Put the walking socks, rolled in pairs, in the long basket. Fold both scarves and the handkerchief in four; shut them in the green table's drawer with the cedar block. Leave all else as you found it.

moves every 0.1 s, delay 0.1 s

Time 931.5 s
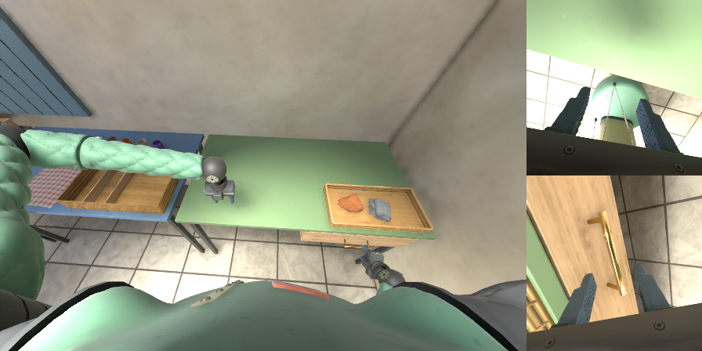C552 R625732309504575566495567426047e556668168 L458670346500600500600500499058e342572328 E500552

R501477483496500501500
R501477483496500501506
R501476484496500500500
R500476485496500500505
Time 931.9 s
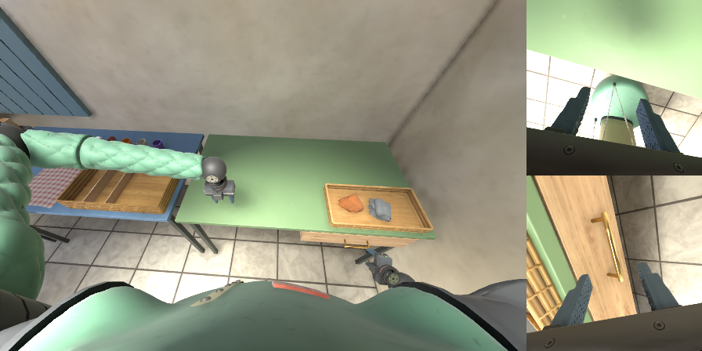C552 R625722302504579562494562422058e555664162 L458670346500600500600500499058e342572328 E500552

R500474486496500500500
R501474487496500501505
R501476488496500501500
R501478489496500500500
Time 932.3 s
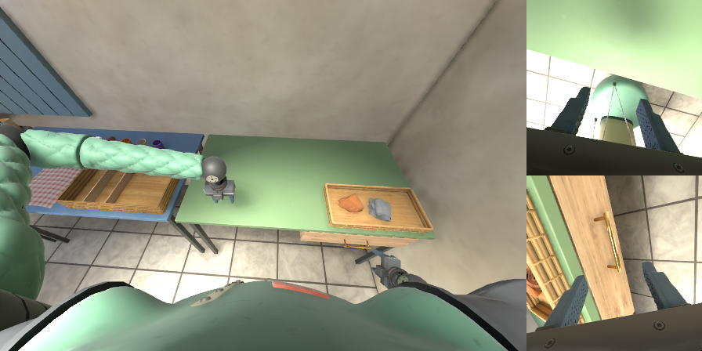C552 R625711297504582557494557418068e556662158 L458670347500600500600500499058e342572328 E500552

R501483492
R501488495499500500500
R501493497499500501500
R501497498499500501503
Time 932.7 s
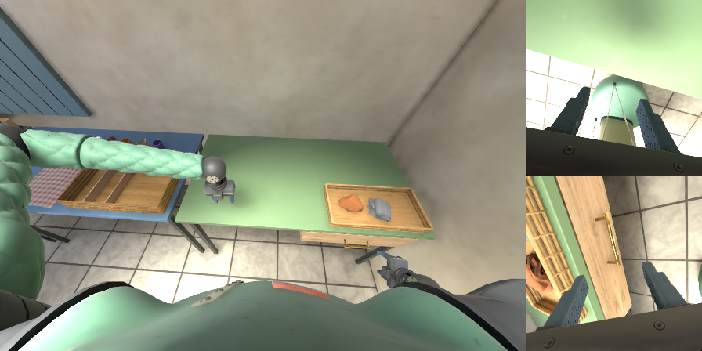C552 R625704294504584554494554416068e557661157 L458670347500600500600500499058e342572328 E500552

hold
hold
hold
hold
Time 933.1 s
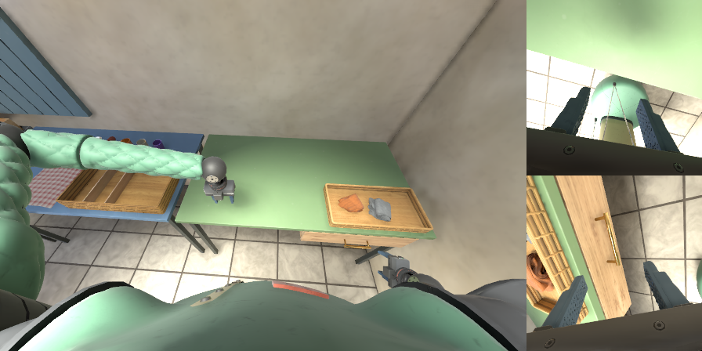C552 R625704294504585553494553416071e557661157 L458670347500600500600500499058e342572328 E500552

hold
hold
hold
hold
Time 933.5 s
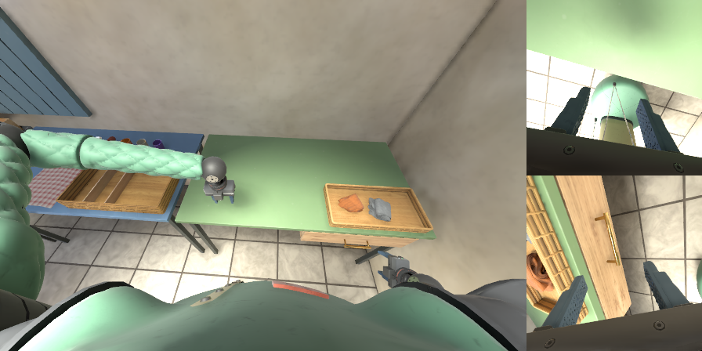C552 R625704294504585553494553416071e557661157 L458670347500600500600500499058e342572328 E500552

hold
hold
hold
hold
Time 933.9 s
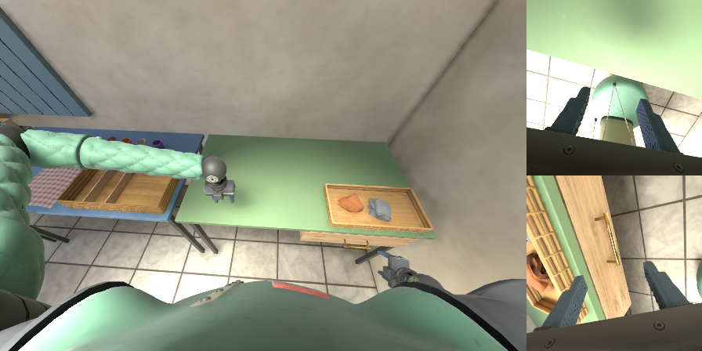C552 R625704294504585553494553416071e557661157 L458670347500600500600500499058e342572328 E500552

done
